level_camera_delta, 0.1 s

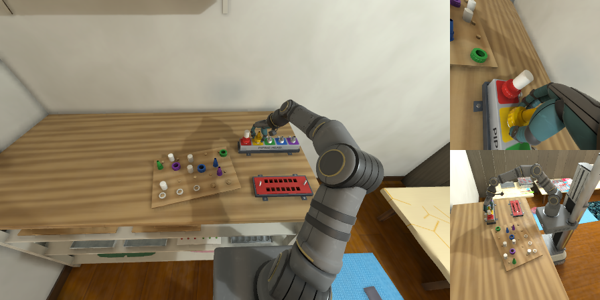R 154 517 581, 0 100 -1, -68 1 73, 27, tips 12 19 104, 20 58 105, 6 59 105. Base. Camera 584, 0 72 70, 100 0 0

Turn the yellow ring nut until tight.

R501501499501570499485t502517496i499491498m499490496 B500500500
